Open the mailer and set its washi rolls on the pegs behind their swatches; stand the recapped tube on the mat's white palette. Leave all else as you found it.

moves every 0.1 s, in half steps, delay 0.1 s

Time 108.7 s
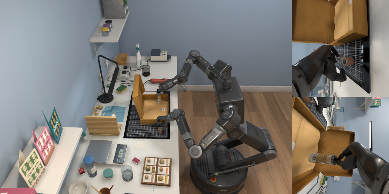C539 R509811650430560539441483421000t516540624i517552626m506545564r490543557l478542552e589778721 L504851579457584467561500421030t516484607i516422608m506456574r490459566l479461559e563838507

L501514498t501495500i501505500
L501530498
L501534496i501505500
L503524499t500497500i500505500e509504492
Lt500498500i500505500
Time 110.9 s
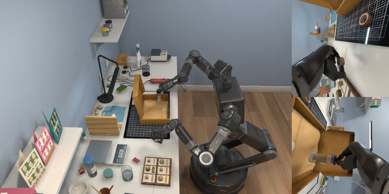C539 R509811649430560539441483421000t516540624i517552626m506545564r490543557l478542552e589778721 L494847538467584457579500438016t517475606i517433608m507456564r490459557l478459551e575830486

L461496354497474501500
L462496356497474501500
L464496357499474502500
L465498361500476500500
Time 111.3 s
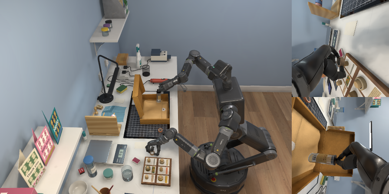C539 R509811649430560539441483421000t516540624i517552626m506545564r490543557l478542552e589778721 L486847510475584451589500454016t517475606i517433608m507455563r490458556l478458551e581824478

L469502373500484500500
L473504387499490502500
L476506403
L482506422
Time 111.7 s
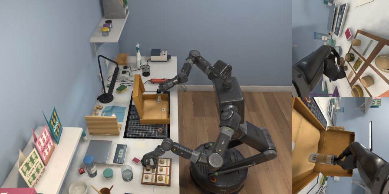C539 R509811649430560539441483421000t516540624i517552626m506545564r490543557l478542552e589778721 L480848484481584449594500465016t517475606i517433608m507455563r490458556l478458551e583821475

L489504452
hold
hold
hold
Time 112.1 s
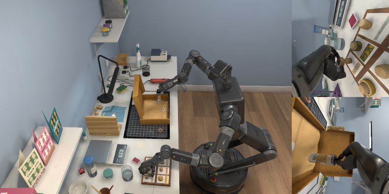C539 R509811649430560539441483421000t516540624i517552626m506545564r490543557l478542552e589778721 L477849473481584449594500466016t517475606i517433608m507455563r490458556l478458551e584820475

hold
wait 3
L503496503
L503496505
hold
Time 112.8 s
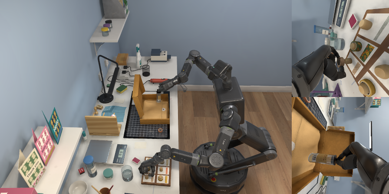C539 R509811649430560539441483421000t516540624i517552626m506545564r490543557l478542552e589778721 L477849473481584449594500466016t517475606i517433608m507455563r490458556l478458551e584820475

L503496503
hold
hold
L502508501
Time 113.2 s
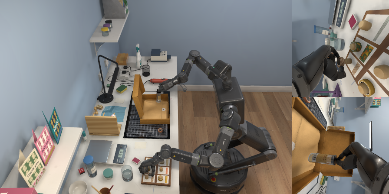C539 R509811649430560539441483421000t516540624i517552626m506545564r490543557l478542552e589778721 L477849473481584449594500466016t517475606i517433608m507455563r490458556l478458551e584820475

L502522501
L502530501
L502530501
L504528501
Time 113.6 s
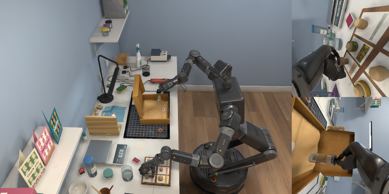C539 R509811649430560539441483421000t516540624i517552626m506545564r490543557l478542552e589778721 L477854473481584449594500466016t517475606i517433608m507455563r490458556l478458551e584821475

L503526503501500503500
L503516503
hold
hold
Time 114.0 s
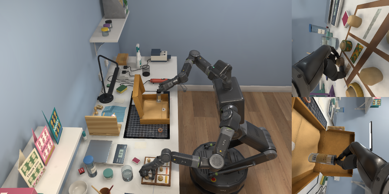C539 R509811649430560539441483421000t516540624i517552626m506545564r490543557l478542552e589778721 L477858473480584449594501466016t517475606i517432608m507455563r490458556l478458551e585823475

Lt500497499i501506498r500499500
Lt500499499i500502499r500499500
Lt500501500i500499500r500501500
L502496501t500502500i500499500r500501500
Lt500502500i500499500
L502492501t500503500i500498500
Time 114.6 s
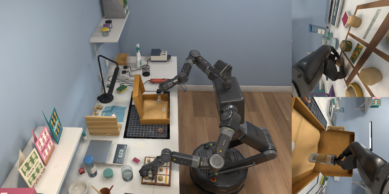C539 R509811649430560539441483421000t516540624i517552626m506545564r490543557l478542552e589778721 L477858473480584449594501466018t517476607i517431608m507455563r490458556l478458551e585823475

L502464507t499505500i499494499m500500502r500500501l500501501
L506436519500502500500t499507500i499492499m500501506r500502503l501503503
L519440563500512500500m500502507r500501506l500501504e501480492
L532468612498520499500m500501507l500501503
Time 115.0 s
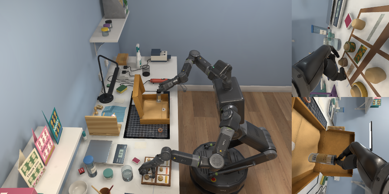C539 R509811649430560539441483421000t516540624i517552626m506545564r490543557l478542552e589778721 L478853475480584449594501465026t516481607i516425608m507456565r490459557l478460552e585822475

L540492644498526499500t500501500m500500505r500500503l501500505
L541500649501526498500m500500504r500500502l501501504
L542502649501528498500r500500502l501500504
L541500647501526498500r500500502l500500502
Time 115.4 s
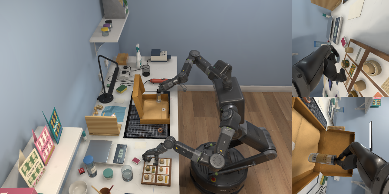C539 R509811649430560539441483421000t516540624i517552626m506545564r490543557l478542552e589778721 L484849499473584452587501451030t516484607i516422608m507457573r490459563l479461557e586822475

L541500649501526498500r500500502
L541500649500526500500
L541502647500528500500r500500502
L541502647500528500500e455528552
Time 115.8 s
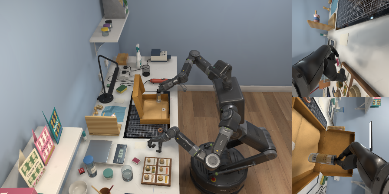C539 R509811649430560539441483421000t516540624i517552626m506545564r490543557l478542552e589777721 L491850528465584458577500437030t516484607i516422608m507457574r490459565l479461559e580828480

L539502642501526498500e450526559
L537502639501522498500e450528567
L535508628500516500500
L532512617500510500500
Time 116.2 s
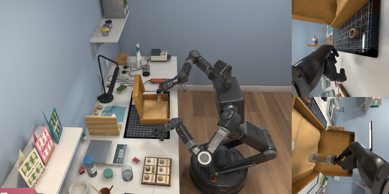C539 R509811650430560539441483421000t516540624i517552626m506545564r490543557l478542552e589778721 L499851556459584464565500424030t516484607i516422608m507457574r490460566l479461559e571833492

L528518598500506500500
L522514579
L514510547
L506502519
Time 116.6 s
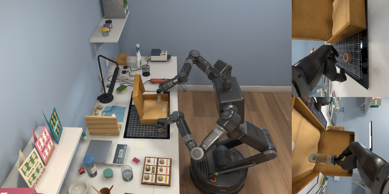C539 R509811650430560539441483421000t516540624i517552626m506545564r490543557l478542552e589778721 L504854577457584466561499421030t516484607i516422608m507457574r490460566l479461559e565839506

hold
hold
hold
hold
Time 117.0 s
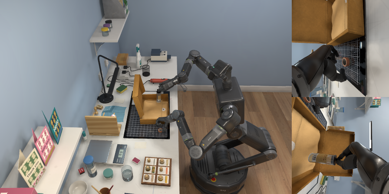C539 R509811650430560539441483421000t516540624i517552626m506545564r490543557l478542552e589778721 L504854579457584466561499421030t516484607i516422608m507457574r490460566l479461559e564840508

hold
hold
L501500496
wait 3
L503514497t501495499i501505500
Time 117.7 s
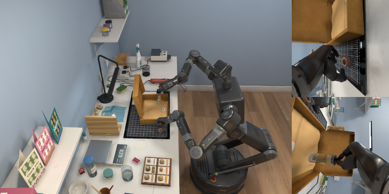C539 R509811650430560539441483421000t516540624i517552626m506545564r490543557l478542552e589778721 L504855579457584466561500421030t516484607i516422608m507457574r490460566l479461559e565840507

L503528497
L501530496t501495500i501505500
L501520498t500497500i500505500
Li500505500
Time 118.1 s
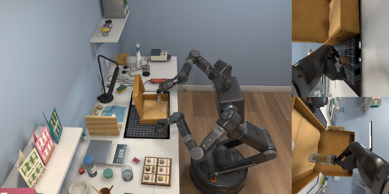C539 R509811650430560539441483421000t516540624i517552626m506545564r490543557l478542552e589778721 L504859579457584466561500421022t517479606i517427608m507457574r490460566l479461559e566842507

Lt500498500i500505500
Li500505500
Lt500498500i500502500
Lt500499499i500502499r500500499
Lt501496499i501503498m500500498r500500497l500500498
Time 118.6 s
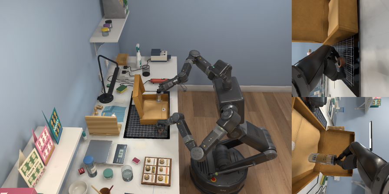C539 R509811650430560539441483421000t516540624i517552626m506545564r490543557l478542552e589778721 L504860579457584466561499421017t516477607i517432608m507457574r490460566l479461559e567842506

Lt501495498i501506497m500500497l501500497
L503494499i501505498m500500497r500500497
L503470499t500494498i501507498m500500497r500500497l501499497
L500444494500498500500m500500497
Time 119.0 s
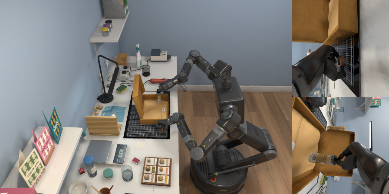C539 R509811650430560539441483421000t516540624i517552626m506545564r490543557l478542552e589778721 L505860579457584466561499421016t517475606i517433607m507457571r491460563l479461557e567842506

L498434468500492500500m500500497r499500497l500500498
L498442432500486500500m500500497r499500497l500500498
L499464396500480500500
L497484377500474500500m500500497r500499497l500499498e541474421
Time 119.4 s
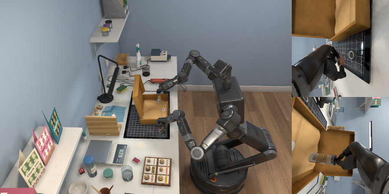C539 R509811650430560539441483421000t516540624i517552626m506545564r490543557l478542552e589778721 L504849570459584464566500425015t517475606i517432608m507457567r490460559l479460554e565838504

L497496366500472500500
L495498363500470500500
L495496363500472500500m500499498r500499499l500499499
L497498366500472500500
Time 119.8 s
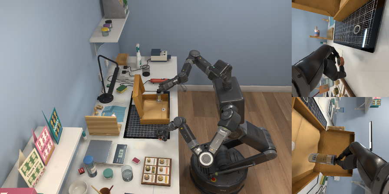C539 R509811649430560539441483421000t516540624i517552626m506545564r490543557l478542552e589777721 L503848544467584457579500439015t517475606i517432608m507457564r490459557l479459552e575833488

L495496365500472500500
L495496365500470500500m500499499r500499499
L496496368498472499500
L497498372498474499500
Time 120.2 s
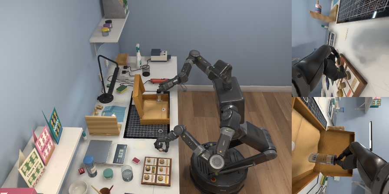C539 R509811649430560539441483421000t516540624i517552626m506545564r490543557l478542552e589778721 L503847517476584452589500455016t517475606i517432608m507455563r490458556l478458551e587826476

L497502383500482500500
L498506394499488502500
L498508411499494502500
L499508428
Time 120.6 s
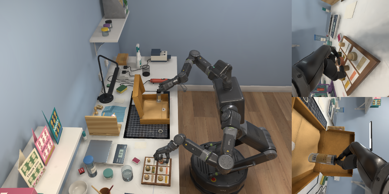C539 R509811649430560539441483421000t516540624i517552626m506545564r490543557l478542552e589778721 L502849494481584449594500466016t517475606i517432608m507455562r490457556l478458551e597818468

L501504458
L501500484
hold
hold
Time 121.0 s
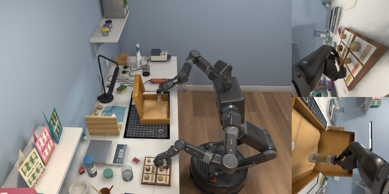C539 R509811649430560539441483421000t516540624i517552626m506545564r490543557l478542552e589778721 L502850486481584449594500466016t517475606i517432608m507455562r490457556l478458551e602813465

hold
hold
hold
L503496503
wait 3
L501510503t499496499
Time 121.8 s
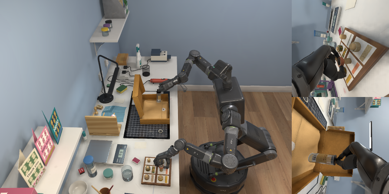C539 R509811649430560539441483421000t516540624i517552626m506545564r490543557l478542552e589777721 L502850487481584449594500466016t517475606i517432608m507455562r490457556l478458551e601813465

L501522503
L503530503e503500499
L502526501e503500499
L502524501
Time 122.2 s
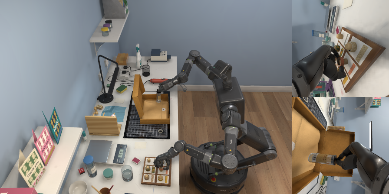C539 R509811649430560539441483421000t516540624i517552626m506545564r490543557l478542552e589778721 L502854487481584449594500466016t516475607i517432608m507455562r490457556l478458551e602814465

L502524501
L504516501
hold
L501498503
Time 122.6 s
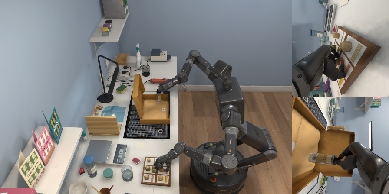C539 R509811649430560539441483421000t516540624i517552626m506545564r490543557l478542552e589778721 L502858487481584449594500466016t516475607i517432608m507455562r490457556l478458551e602814465

hold
hold
Lt500498499i501504499
Lt500499500i500501500
Lt500501500i500499500
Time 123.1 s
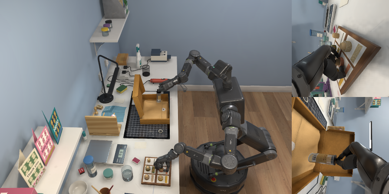C539 R509811649430560539441483421000t516540624i517552626m506545564r490543557l478542552e589778721 L502858487482584449594500466016t516475607i517432608m507455562r490457556l478458551e602815465

Lt500502500i500499500
Lt500503500i500498499
L501492503t500503500i500498499
L503464505500502500500t499508500i499491499m500501505r500500503l501502502
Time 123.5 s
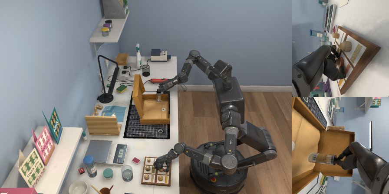C539 R509811649430560539441483421000t516540624i517552626m506545564r490543557l478542552e589778721 L502858487481584449594500466019t516477607i517430608m507455562r490457556l478458551e602815465

L502438518500504500500t499506500i499493500m500501506r500501504l501502503
L504442563506512496500t500504500i499495500m500500506r500503504l500502506
L507470612511522491500m500500506r500502505
L506492644514530490500m500500505r500501505l500501503
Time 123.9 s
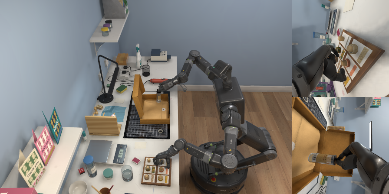C539 R509811649430560539441483421000t516540624i517552626m506545564r490543557l478542552e589778721 L502850491480585450593500463030t515484607i516423608m507456568r490459560l479461555e600814465

L506500650514532490500m500501504l501500502
L509502649514530490500l501500502
L509502649514530490500m500500501r500500502
L509500649514532490500l500500501
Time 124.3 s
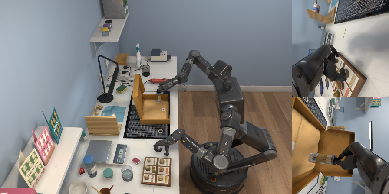C539 R509811649430560539441483421000t516540624i517552626m506545564r490543557l478542552e589778721 L503850520478590463583498445029t516484607i516422608m507457573r490460565l479461559e589823473

L507502648514532490500
L506502645514530490500
L507506642514528490500
L507514629511522493500
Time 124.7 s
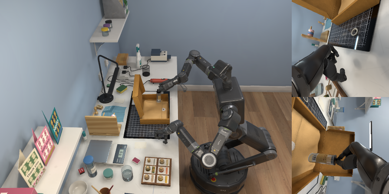C539 R509811649430560539441483421000t516540624i517552626m506545564r490543557l478542552e589778721 L504851550478595476570498428030t516484607i516422608m507456574r490460566l479461559e576832486

L506522618508514496500
L505528597504506499500
L505528578503502499500
L504520546
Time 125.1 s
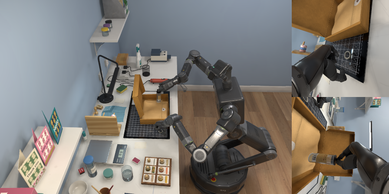C539 R509811650430560539441483421000t516540624i517552626m506545564r490543557l478542552e589777721 L505855574479596483561500421030t516484607i516422608m507456574r490460566l479461559e567837501

hold
hold
hold
hold
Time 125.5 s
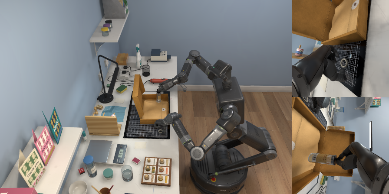C539 R509811650430560539441483421000t516540624i517552626m506545564r490543557l478542552e589778721 L505858580480597484561500421030t516484607i516422608m507456574r490460566l479461559e565839505

hold
L501498498
L501498496
hold
hold
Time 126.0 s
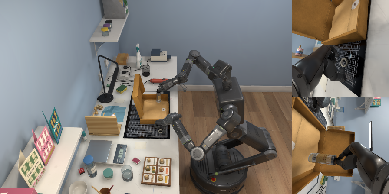C539 R509811650430560539441483421000t516540624i517552626m506545564r490543557l478542552e589778721 L505858579480597484561500421030t516484607i516422608m507456574r490460566l479461559e566839505

hold
L502510501t501495499i501505500
L503522499
L503526499i501505500
L501518498t500497500i500505500
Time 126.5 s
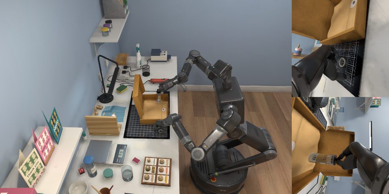C539 R509811650430560539441483421000t516540624i517552626m506545564r490543557l478542552e589778721 L505861579480597484561500421023t517480606i517427608m507456574r490460566l479461559e566840505

Li500505500
Lt500498500i500505500
Lt500498500i500504500
Lt500499500i500500501
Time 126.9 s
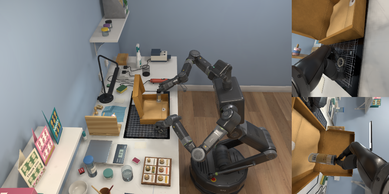C539 R509811650430560539441483421000t516540624i517552626m506545564r490543557l478542552e589778721 L505862579479597484561500421018t517477606i517432607m507456574r490460566l479461559e567841505

Li500501500r500500499
Lt500496499i500503499m500500497r500500497l500500498
Lt501495498i501505498l501500497
L503496499m500500497r500500497
L503474499t501495499i501507499m500500497r500500497l501499497
